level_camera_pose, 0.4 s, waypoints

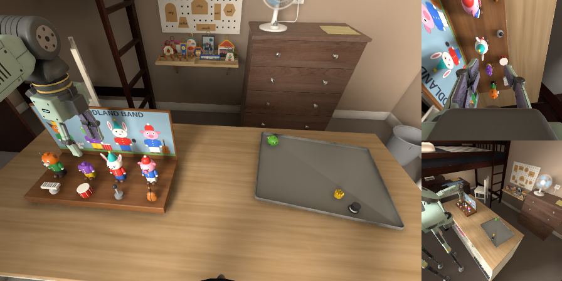R -322 349 384, -1 100 0, -28 0 -96, 52. Base. Head 5 42. Camera 1351, 0 67 74, 100 0 0
R420587346499600500472500404052 B500500500 E500500

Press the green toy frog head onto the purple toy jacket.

R458577349500600500457500409052
